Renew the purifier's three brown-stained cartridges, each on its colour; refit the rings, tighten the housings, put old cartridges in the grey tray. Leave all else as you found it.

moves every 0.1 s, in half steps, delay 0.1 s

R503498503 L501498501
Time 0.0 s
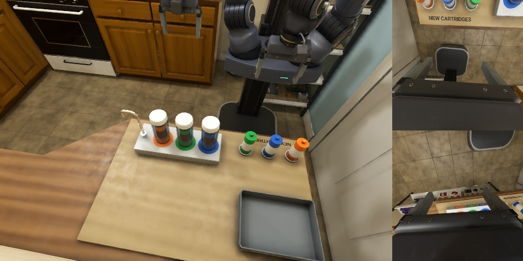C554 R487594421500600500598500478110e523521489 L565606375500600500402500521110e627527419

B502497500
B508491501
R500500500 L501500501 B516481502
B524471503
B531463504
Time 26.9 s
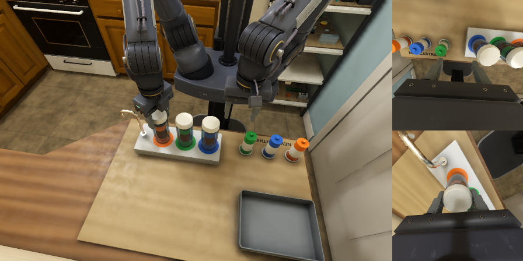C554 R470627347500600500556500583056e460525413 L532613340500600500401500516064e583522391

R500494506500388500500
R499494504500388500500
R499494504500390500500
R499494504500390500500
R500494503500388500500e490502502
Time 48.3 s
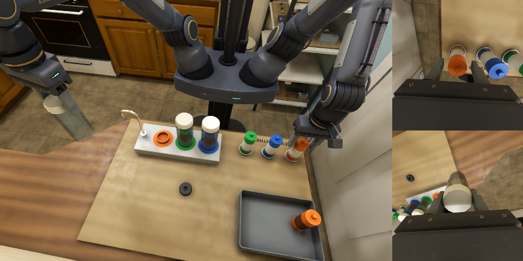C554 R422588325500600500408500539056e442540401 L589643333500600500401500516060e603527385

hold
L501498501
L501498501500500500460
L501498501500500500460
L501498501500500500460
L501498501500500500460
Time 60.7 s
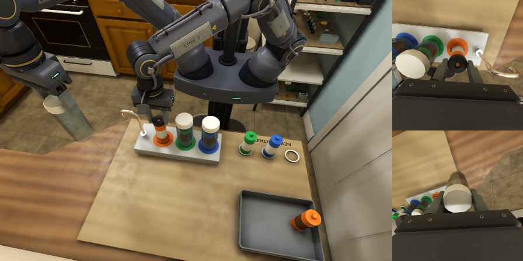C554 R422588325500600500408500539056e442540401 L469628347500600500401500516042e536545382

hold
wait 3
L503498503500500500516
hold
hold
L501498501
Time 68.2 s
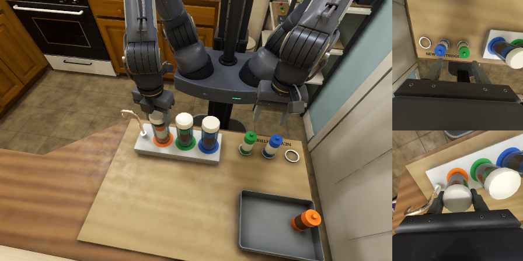C554 R469627347500600499587500451056e464524412 L553613336500600500401500516064e594521394

R503500506500610500500
R503500506500610500500
R503500506500612500500
R503500506500614500500
R504500504500610500500
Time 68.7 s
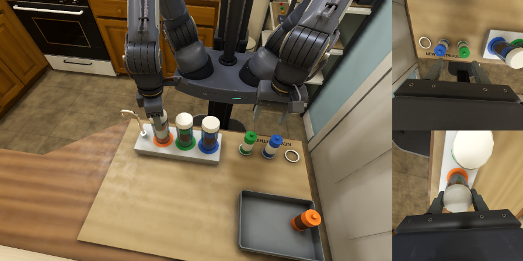C554 R469627347500600500506500400056e469523412 L553613336500600500401500516064e594521394

R503500503500612500500
R503500503500610500500
R503500503500612500500
R503500503500612500500
R503500503500612500500e548502490
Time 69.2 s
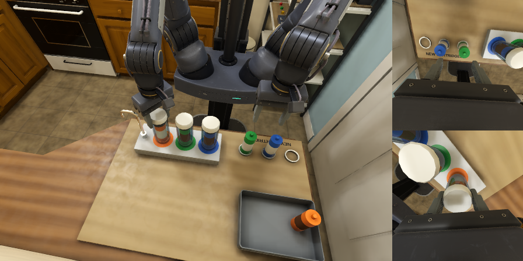C554 R469627348500600500420500440056e477522411 L553613336500600500401500516064e594521394

R501500501500602500500e569504485
R501498501500568500500
hold
hold
hold
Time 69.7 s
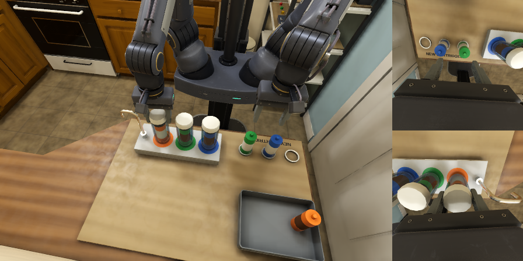C554 R470627348500600500400500506056e488522409 L553613336500600500401500516064e594521394

R500498500500500500511
hold
hold
hold
R500500503500492500500e507502498
R502500504500456500500e506500500
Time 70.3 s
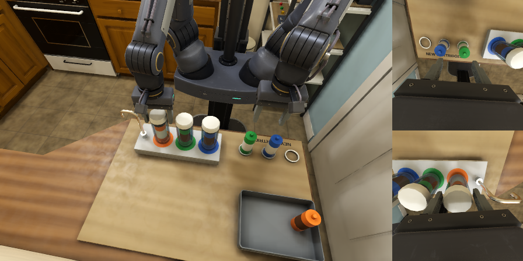C554 R470627347500600500400500506067e488522408 L553613336500600500401500516064e594521394

R502500504500416500500
R500498503500392500500
R499498501500388500500
R499498501500388500500
R499498501500390500500
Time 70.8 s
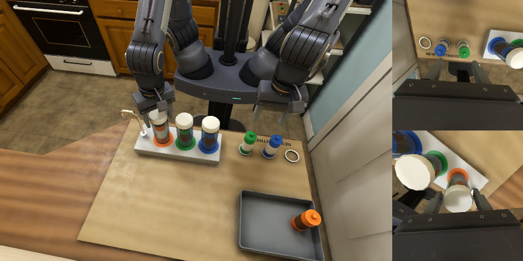C554 R470627348500600500420500441067e483522409 L553613336500600500401500516064e594521394

R500500503500390500500
R501498501500388500500
R501498501500390500500
R501498501501388499500
R500500503501392499500
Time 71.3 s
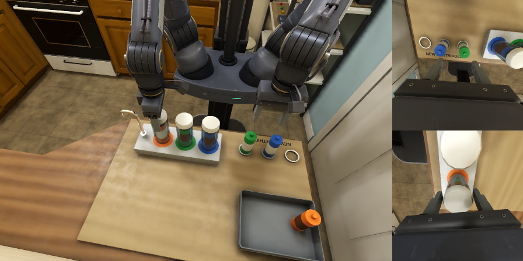C554 R470627348499600500506500400067e473522411 L553613336500600500401500516064e594521394

R500500503500392500500
R500498503500390500500
R501498501500390500500
R500498500500388500500
R501500501500390500500
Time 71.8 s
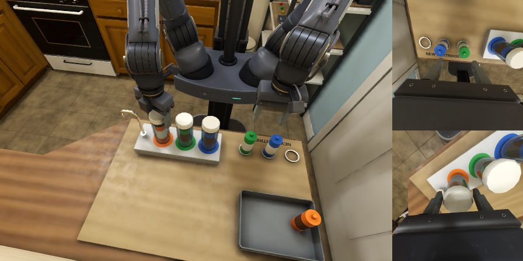C554 R470627348500600500587500450067e467523412 L553613336500600500401500516064e594521394

R500498503500390500500
R500498503500390500500
R500498503500390500500
R501500501500390500500
R501500501500388500500
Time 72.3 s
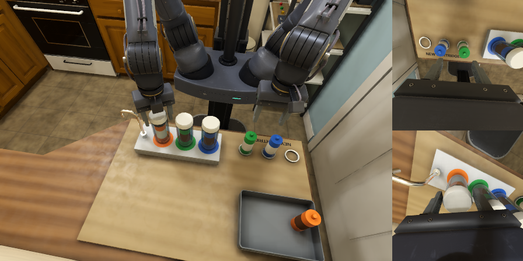C554 R469627348500600500590500544067e461525412 L553613336500600500401500516064e594521394

R501498501500388500500
R500498503500388500500
R500498503500390500500
R500500503500390500500
R501500501500388500500
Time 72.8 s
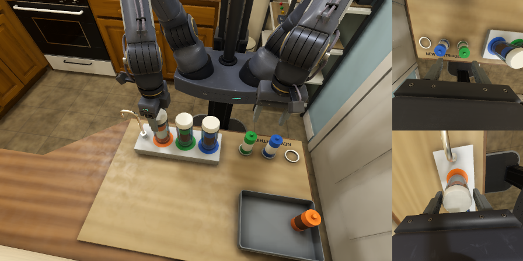C554 R470627348500600500513500599067e456526413 L553613336500600500401500516064e594521394

R501500501500390500500
R501498501500388500500
R501498501500390500500
R500498503500390500500
R500498503500390500500
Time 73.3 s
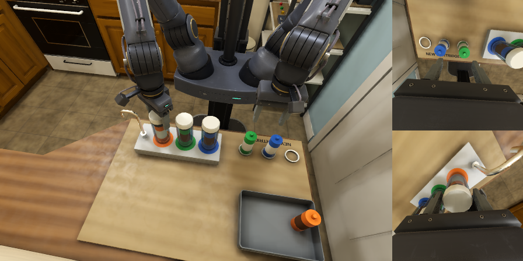C554 R470627348500600500423500564067e452528412 L553613336500600500401500516064e594521394

R500498503499398499500
R501500501499432499500
hold
R500498500500496500500
R500498500500500500460
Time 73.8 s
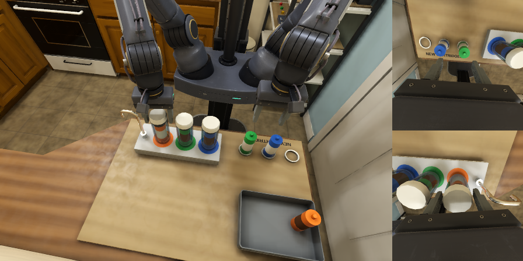C554 R470627348500600500400500501067e449530413 L553613336500600500401500516064e594521394

R501498501500500500460
R500500503500500500460
R500498503
R500498503500502500460
R500498503500502500490
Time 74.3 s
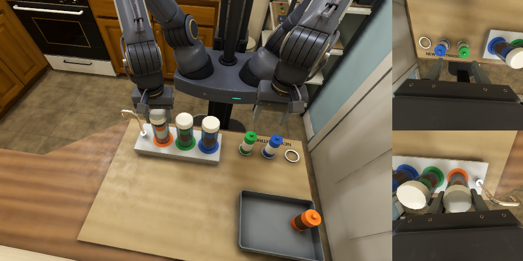C554 R470627348500600500400500501056e449530413 L553613336500600500401500516064e594521394

R500498503500508500490
R500498503500544500490
R500498503500584500500
R500500503500604500500
R500500503500610500500
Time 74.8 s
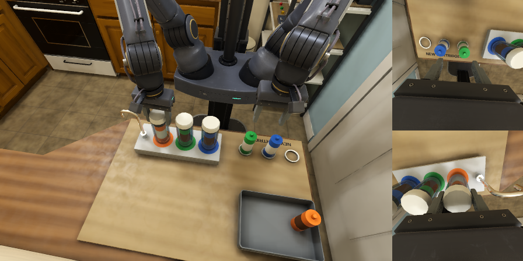C554 R470627348500600500405500531056e450529413 L553613336500600500401500516064e594521394

R500500503500610500500
R500500503500610500500
R500500503500612500500
R500500503500612500500
R500500503500610500500
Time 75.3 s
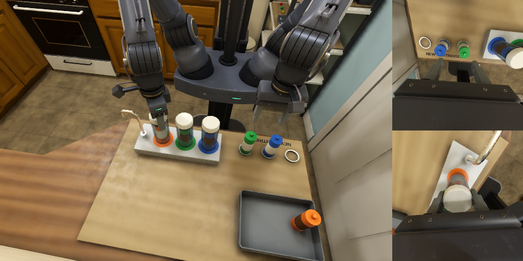C554 R470627347500600500473500596056e454527413 L553613336500600500401500516064e594521394

R499498504500610500500
R499498504500610500500
R499500504500610500500
R499500504500610500500
R499500504500612500500
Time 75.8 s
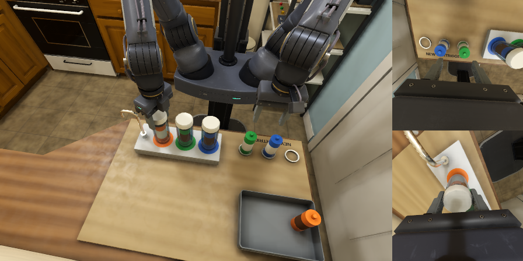C554 R470627347500600500565500576056e458525412 L553613336500600500401500516064e594521394

R500500506500612500500
R500500506500610500500
R500500506500608500500e527494498
R500500506500610500500
R500500506500610500500
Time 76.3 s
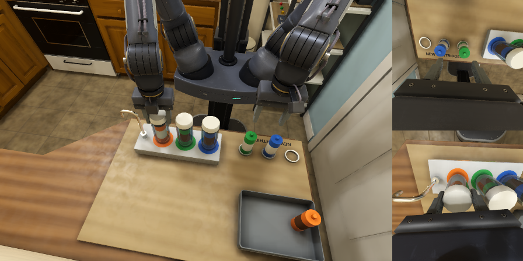C554 R469628347500600500599500487056e464524412 L553613336500600500401500516064e594522394

R502500504500610500500
R502500504500612500500
R502500504500612500500
R502500504500610500500
R502500504500612500500
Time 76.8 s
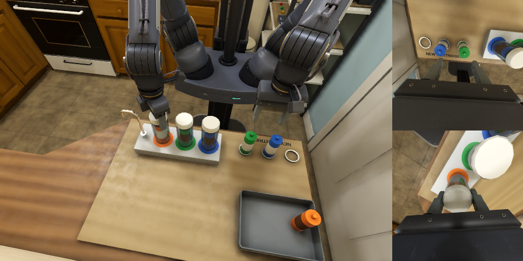C554 R469628347500600500544500410056e470523411 L553613336500600500401500516064e594522395

R502500504500610500500
R502500504500610500500
R502500504500610500500
R502500504500610500500
R502500504500610500500
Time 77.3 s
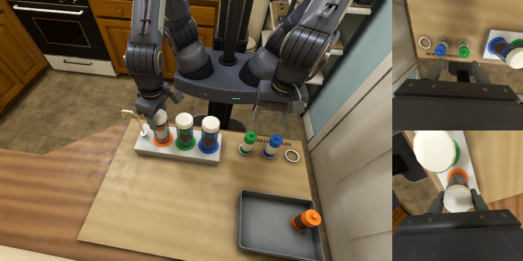C554 R469628348500600500448500414056e477522410 L553613336500600500401500516064e594522395

R502500504500610500500
R500500503500610500500
R500500503500604500500e566508483
R500498503500566500500
R500498503500526500500
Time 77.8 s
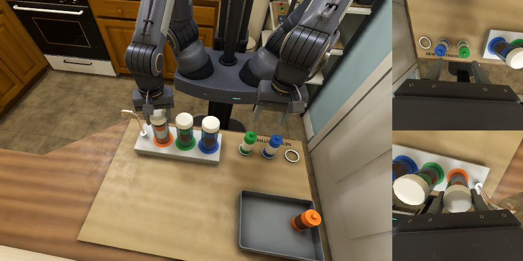C554 R470628348500600500400500494056e489523408 L553613336500600500401500516064e594522394

hold
hold
R500498503500498500510
hold
hold
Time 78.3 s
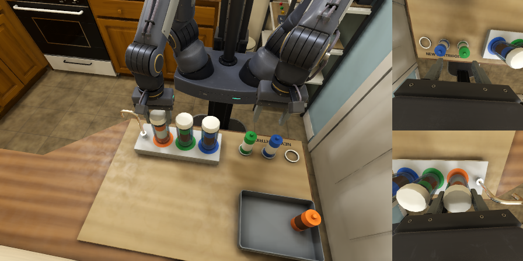C554 R470628348500600500400500506056e492523407 L553613336500600500401500516064e594522394

hold
hold
hold
R500500500499494501500
R501500501499456501500
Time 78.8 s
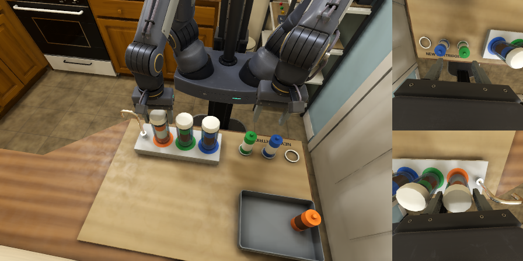C554 R470628348500600500400500505066e492523407 L553613336500600500401500516064e594522394

R500498503500416500500
R500498503500394500500
R499498501500390500500
R501498501500390500500
R500498500500388500500
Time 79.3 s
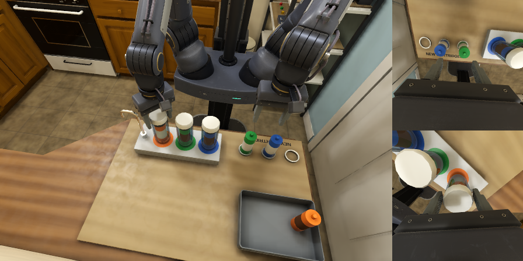C554 R469628348500600500425500434066e484522409 L553613336500600500401500516064e594522394

R501500501500388500500
R500500503500388500500
R500498503500388500500
R500498503500390500500
R501498501500390500500
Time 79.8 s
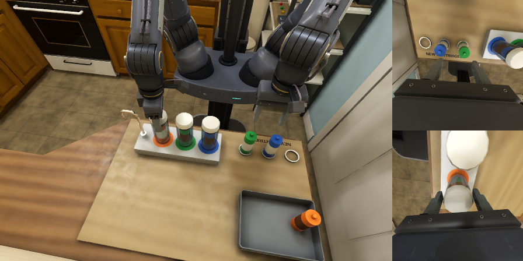C554 R470628348500600500515500401066e474522411 L553613336500600500401500516064e594522394

R501500501500388500500
R499498501500388500500
R500498503500390500500
R500498503500390500500
R501500501500388500500
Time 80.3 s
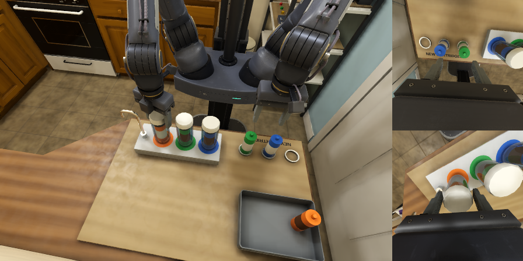C554 R470628348500600500591500458066e467523412 L553613336500600500401500516064e594522394

R501500501500390500500
R501498501500392500500
R500498503500392500500
R500498503500388500500
R500498503500388500500
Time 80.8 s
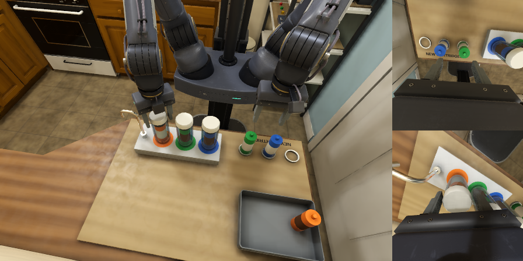C554 R470628348500600500585500553066e461525412 L553613336500600500401500516064e594522394

R501498501499390501500
R501500501499388501500
R501500501500388500500
R500500503500390500500
R500498500500388500500
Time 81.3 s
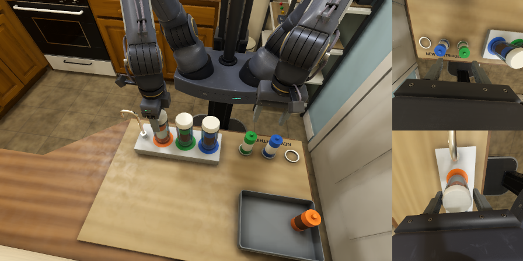C554 R470628348500600500502500600066e457526412 L553613336500600500401500516064e594522394

R501498501500390500500
R501498501500390500500
R500498503500390500500
R500498503500390500500
R501500501500388500500
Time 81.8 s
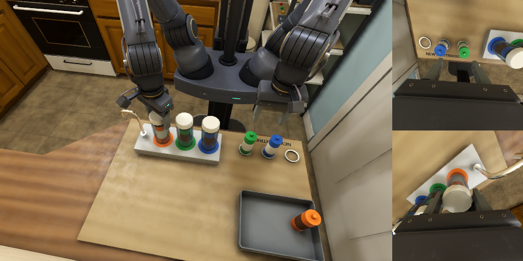C554 R470628348500600500417500556066e452528412 L553613336500600500401500516064e594522394

R501500501500398500500e490504499
R500498503500432500500
R500498503
R500498503500496500500
R501500501500500500460
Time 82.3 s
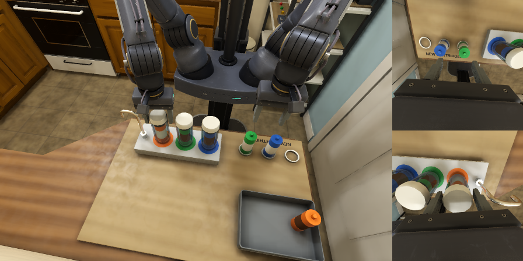C554 R469628348500600500400500501066e450529412 L553613336500600500401500516064e594521394

R501498501500500500460
R501498501500500500460
R500498500500500500460
R501500501500500500490
R501500501499500501490
R501500501500508500490
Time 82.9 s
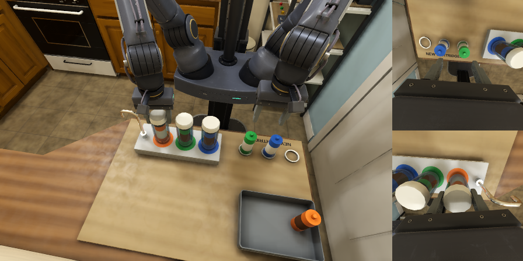C554 R470628348500600500400500501056e450529412 L553613336500600500401500516064e594521394

R501500501500544500500
R501500501499584501500
R501500501499606501500
R499500501499612501500
R499500501499610501500
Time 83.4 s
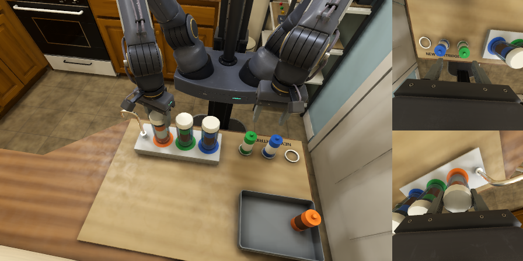C554 R470628348500600500417500556056e452528412 L553613336500600500401500516064e594521394

R499500501499612501500
R499500501499608501500
R499500501499608501500
R497500503499612501500
R499500504499610501500
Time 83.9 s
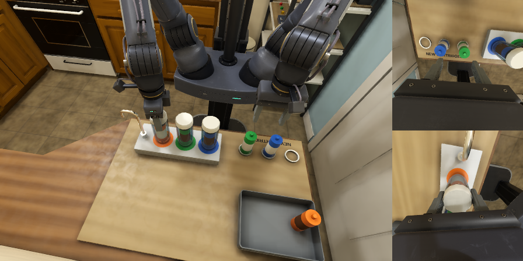C554 R470628347500600500502500600056e456527412 L553613336500600500401500516064e594521394

R499500504500610500500
R499500504500612500500
R499500504500610500500
R499500504500612500500
R500500506500612500500
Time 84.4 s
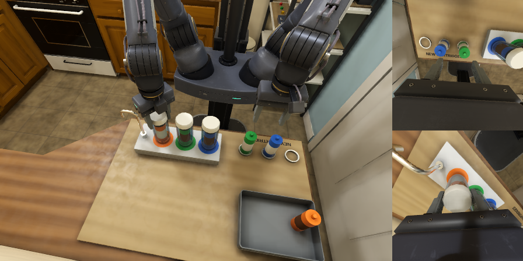C554 R470628347500600500585500553056e460525412 L553613336500600500401500516064e594521394

R500500506500610500500
R500500506500610500500
R500500506500610500500
R500500506500610500500
R500500506500610500500e532496495
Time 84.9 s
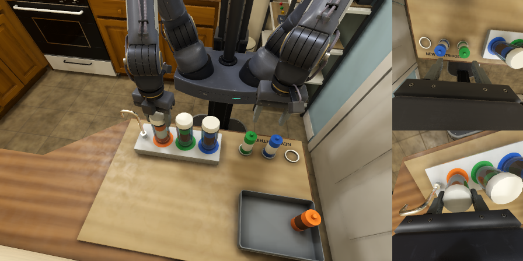C554 R469628347500600500591500459056e466524411 L553613336500600500401500516064e594521394

R502500507500612500500
R503500506500610500500
R503500506500612500500
R503500506500610500500
R502500504500610500500
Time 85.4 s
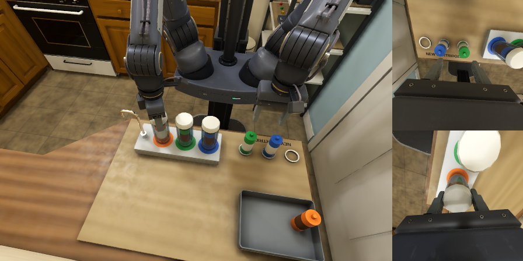C554 R469628347500600500515500401056e473523410 L553613336500600500401500516064e594522395

R502500504500610500500
R503500503500610500500
R503500503500610500500
R503500503500612500500
R503500503500610500500
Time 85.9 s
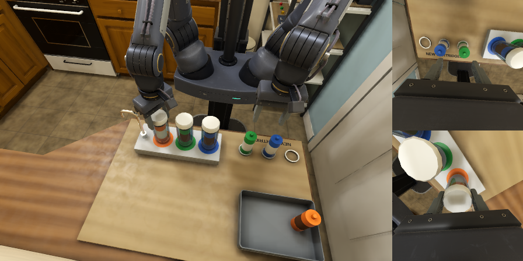C554 R469629348500600500426500432056e482522409 L553613336500600500401500516064e594522394

R501500501500612500500
R501500501500602500500e555508486
R501500501500568500500
hold
hold
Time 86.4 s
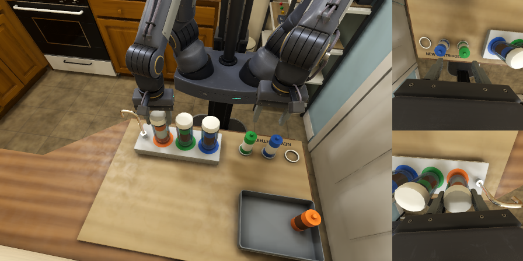C554 R470629347500600500400500503056e493524406 L553613336500600500401500516064e594521394

hold
R500500503499506501512
hold
hold
hold
R500498503500504500500
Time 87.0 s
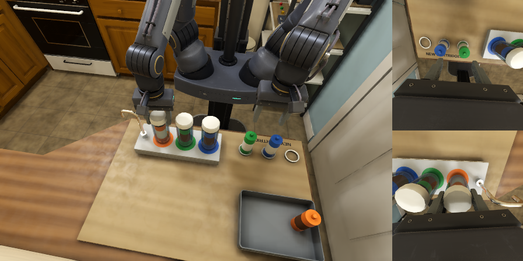C554 R470629347500600500400500504060e494524406 L553613336500600500401500516064e594521394

R500498503
R500486503e513500504
R500464503e523498513
R501440501e518492525
R500430503e509488531
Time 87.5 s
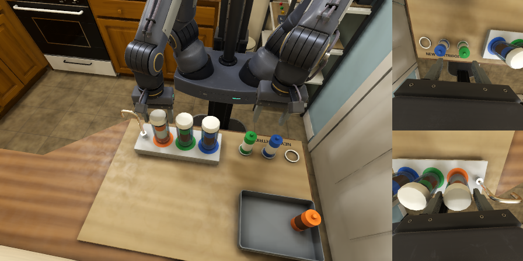C554 R470626348500600500400500506068e496523408 L553613336500600500401500516064e594522394

R508438500500498500500e512492525
R528456496500492500500
R555478491500484500500
R580494488500476500500
R587504486500474500500
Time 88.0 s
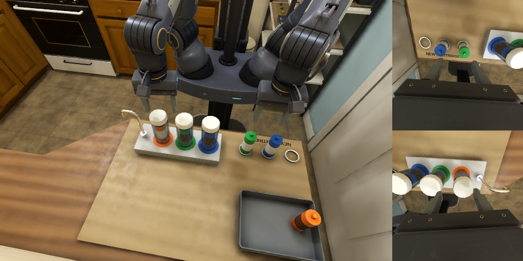C554 R475613347500600500400500500068e499522414 L553613336500600500401500516064e594522394

R575506488500476500500
R548504493500484500500
R520502499
hold
R499498501
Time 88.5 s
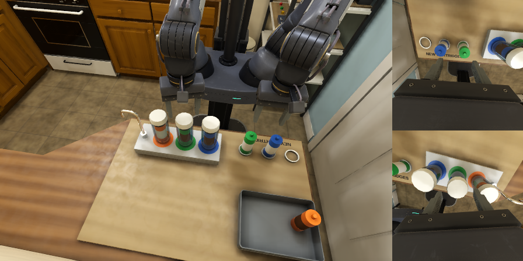C554 R491614344500600500401500483068e505523414 L553613336500600500401500516064e594522394

hold
R499510501
R500534503
R500552503
R500560503
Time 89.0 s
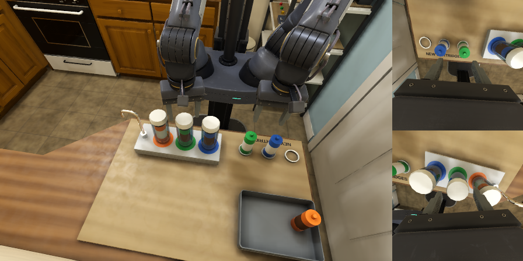C554 R491618344500600500401500484068e505523413 L553613336500600500401500516064e594522394

R500552503
R500538503
R499518501
hold
R500500503
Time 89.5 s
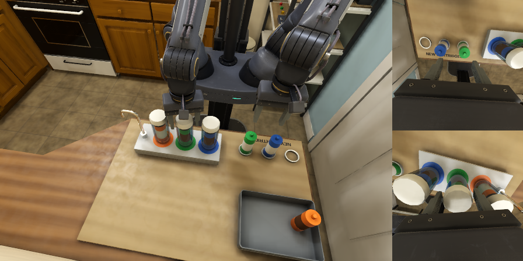C554 R491628344500600500401500484068e507526407 L553613336500600500401500516064e594522394

R500500503500500500460
R500500503500500500460
R499498501500500500460
hold
R500498503500500500460
R500498503500500500490
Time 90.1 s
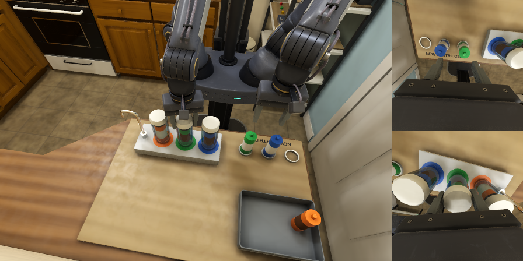C554 R491629344500600500401500484056e507526407 L553613336500600500401500516064e594522394

R501498501500492500490
R501498501500456500490
R501498501500414500500
R500498503500392500500
R500496503500386500500
